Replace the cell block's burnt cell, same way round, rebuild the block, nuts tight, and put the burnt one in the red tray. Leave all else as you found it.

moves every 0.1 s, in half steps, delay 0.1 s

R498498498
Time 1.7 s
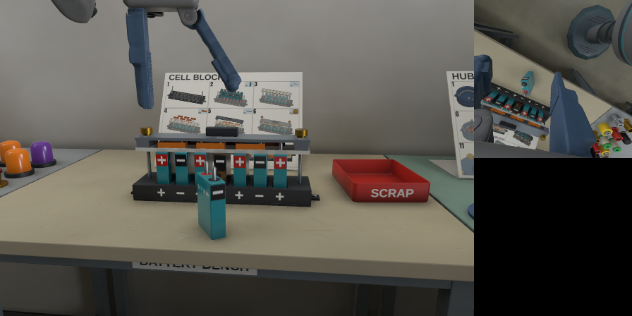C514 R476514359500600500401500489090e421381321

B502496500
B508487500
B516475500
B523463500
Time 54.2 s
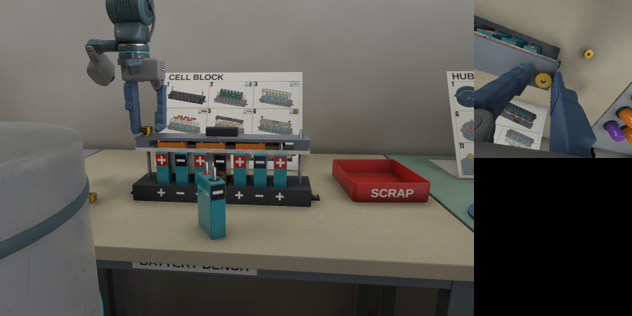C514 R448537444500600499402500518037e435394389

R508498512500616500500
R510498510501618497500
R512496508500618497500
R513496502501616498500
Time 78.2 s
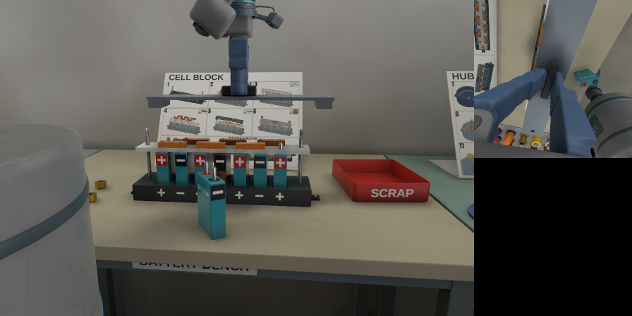C514 R505516429500600500488500401013e458390372

R588556442
R584564444
R582568444
R580572446
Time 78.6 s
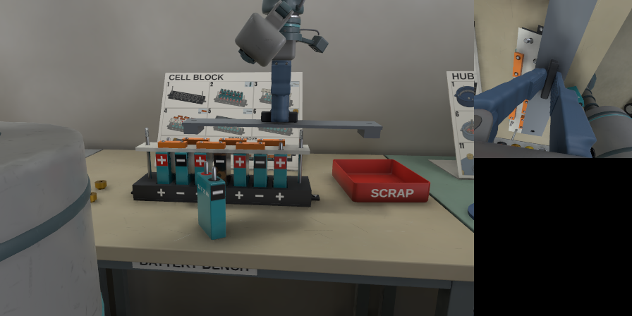C514 R524529416499600500488500401013e471396371

R579576449
R575582451
R569584454
R560588459
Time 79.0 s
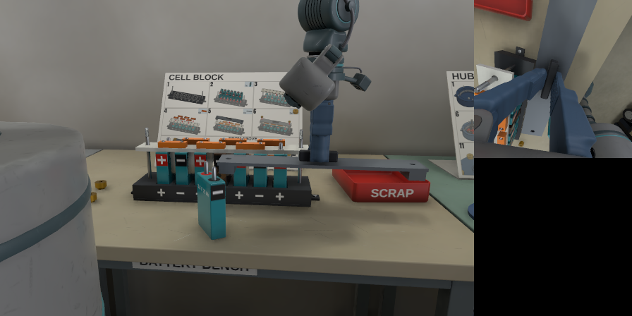C514 R541546406499600500488499401013e486408371

R547586468
R526568481
R509544493
R500524498
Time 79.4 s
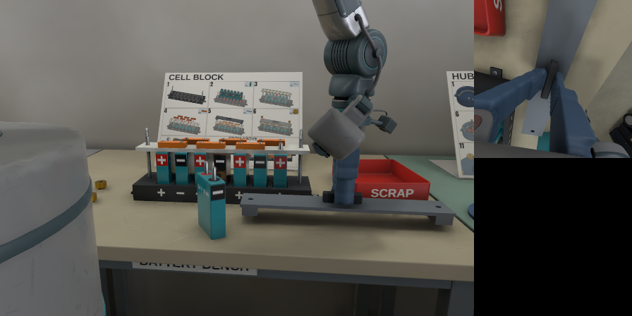C514 R549563400500600500488499401013e498422371

R498512498
R500504498
hold
hold
hold
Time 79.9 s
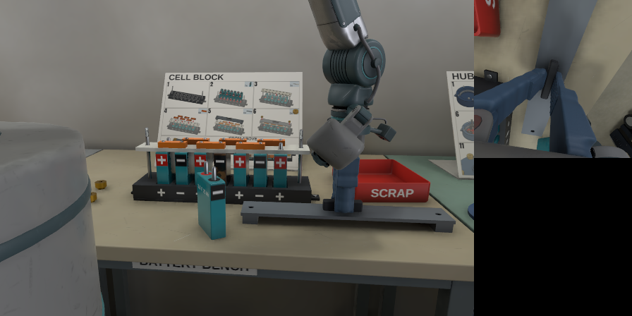C514 R549566400500600499488499401013e499425371

R498502498502500500515
hold
hold
hold
R498488498
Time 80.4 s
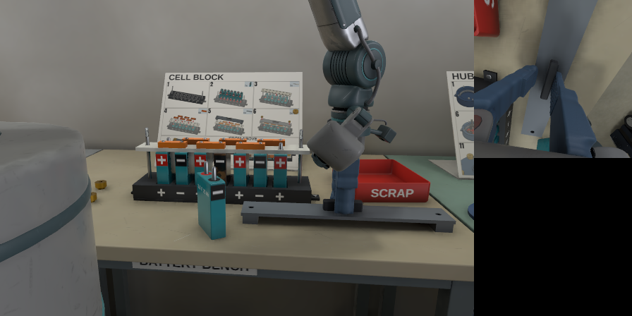C514 R549566400500600500488500401029e499425371

R498470496
R496440496
R488408499
R475388509498500500538
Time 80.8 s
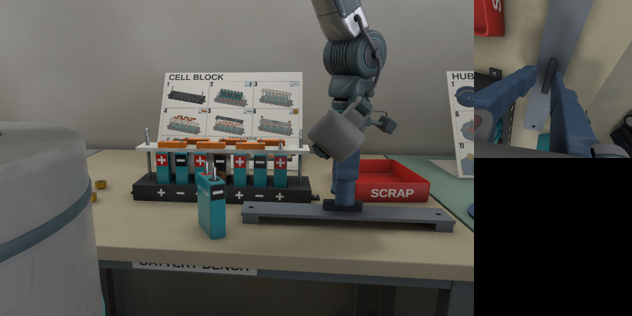C514 R549560400500600500488500401029e497420370

R456384519
R433400532496500500500
R412422543494500503500
R398450551492500503500
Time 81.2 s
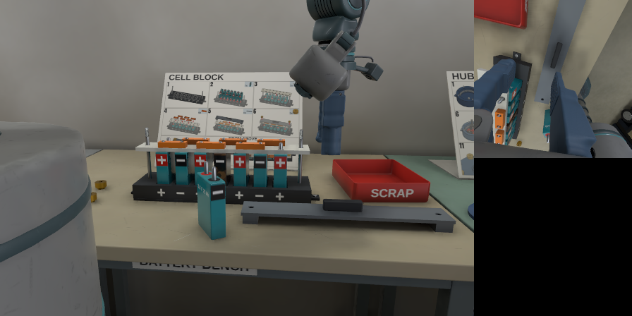C514 R541538404501600499487499401067e484404368

R388474556492500503500
R385492558494500503500
R384502557494500503500
R386510554494500503500
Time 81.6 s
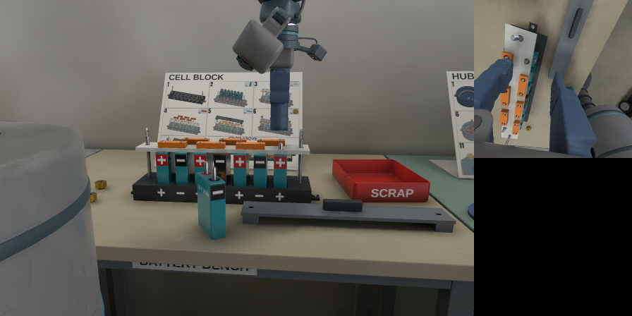C514 R518531416500600494487494401067e470397374

R390516553494500501500
R411520544496500501500
R441522529496500503500
R470518512
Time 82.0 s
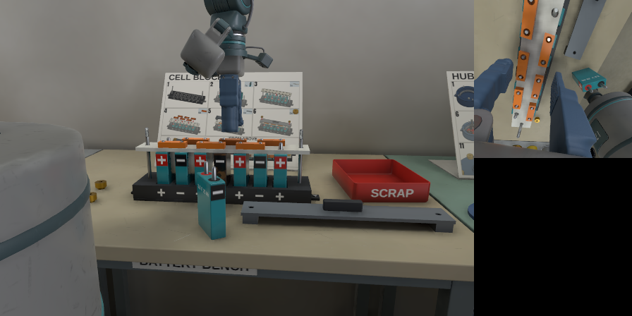C514 R496534428500599489487489401067e460398382

hold
hold
hold
hold
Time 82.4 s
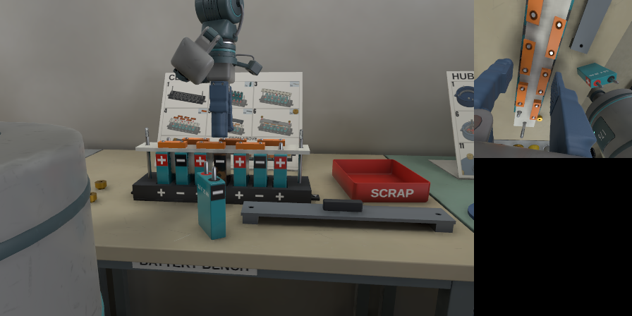C514 R493537430499599488487488402067e460399385

R498510498502498500500
R498522498
R498530498
R498532498
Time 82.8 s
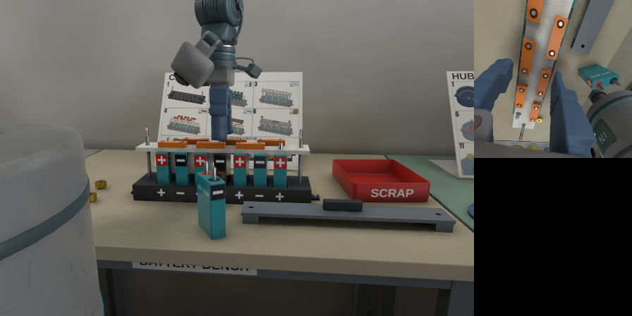C514 R492539430499599489488489401067e460401386

R498524498500500500500
R498514500500500500495
hold
R498498502
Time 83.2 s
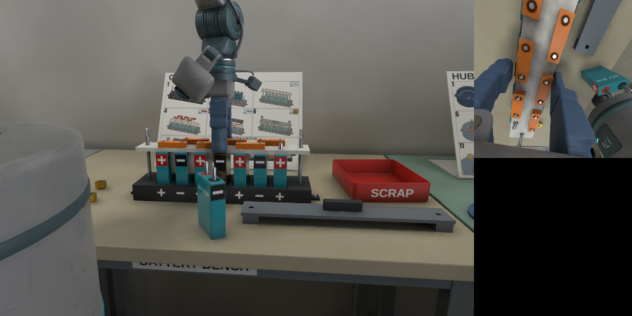C514 R492545430499599489488489401065e462404389

R500498500
R500498500500500500490
hold
hold
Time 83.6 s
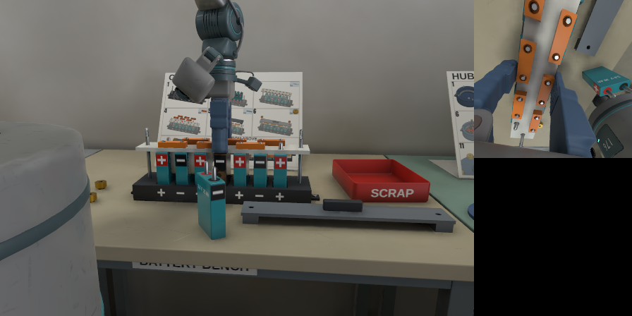C514 R492545431499599489488489401058e462404389

hold
R497500496498500500493
R497500496498500500504
hold
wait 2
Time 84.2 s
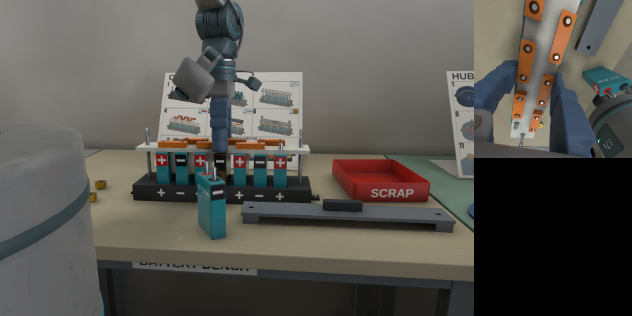C514 R492545431499599489488489401058e462404389

hold
R499490496
R497480496
R498458498
R498436498
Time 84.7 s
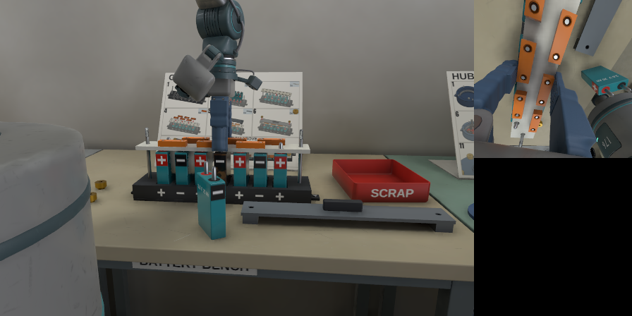C514 R492544430498599488488488401058e462404388

R496420499
R491418504
R476430513
R460450525
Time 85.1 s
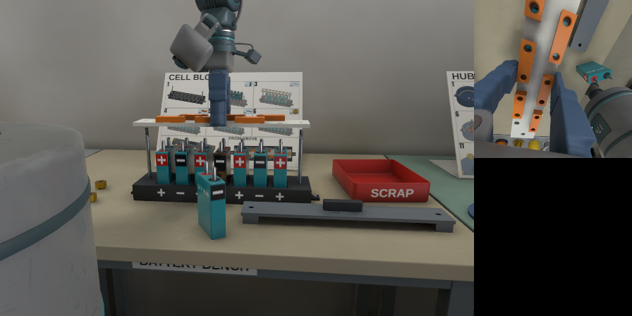C514 R492529431499599488488488401058e457396382

R444474534
R435494540
R434510543502500500500
R433518541
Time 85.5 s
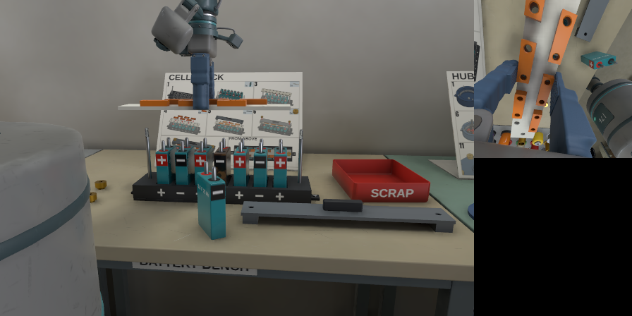C514 R481523438499599488488488401058e450394383

R435524539
R437528538
R439532540
R439534540
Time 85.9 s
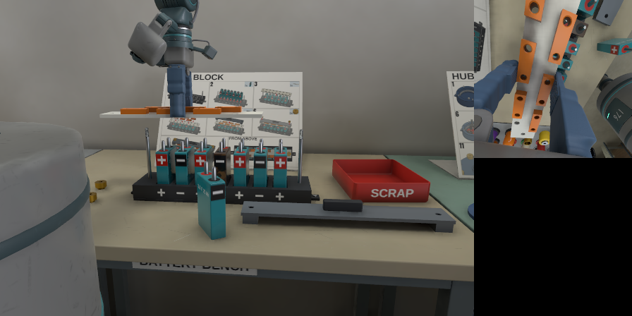C514 R467530447499599488488488401058e445398390

R440538535
R442542535
R446546532
R449550531
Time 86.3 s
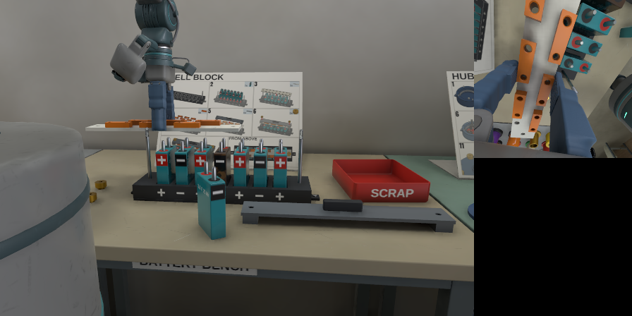C514 R455539456499599488488488401058e439405399

R457558528
R460562525
R467566519
R474568514
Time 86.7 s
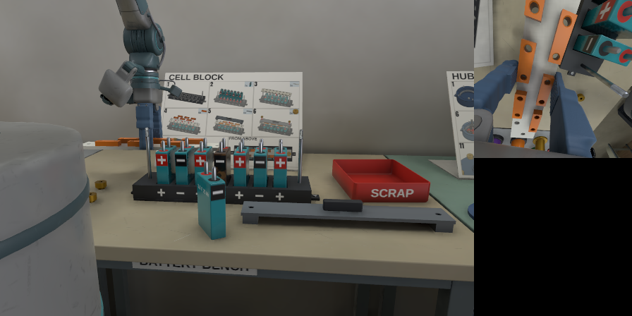C514 R445552462499599488488488401058e435415408

R483566508
R491558504
R496538501
R498522498
